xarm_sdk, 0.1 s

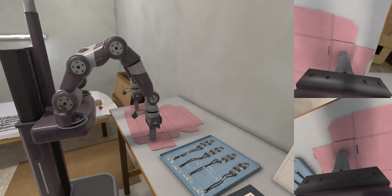R 437 -220 15, 0 0 -100, 0 100 0, 0. L 435 192 15, 0 0 -100, 0 100 0, 0. Base. Camera 230 -939 503, 23 91 -34, 97 -26 -3
right.set_servo_cartesian([437.0, -220.2, 14.9, 179.9, 0.1, -179.8])
right.set_gripper_position(0)
left.set_servo_cartesian([435.5, 192.0, 14.9, -179.9, -0.2, -179.8])
left.set_gripper_position(0)
base.move(0.0, 0.0, 0.0)

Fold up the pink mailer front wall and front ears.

right.set_servo_cartesian([437.1, -220.2, 10.9, 179.8, -0.1, -179.8])
left.set_servo_cartesian([434.5, 191.0, 11.4, -180.0, -0.3, -179.8])
left.set_gripper_position(1)
base.move(0.1, 0.1, 0.0)
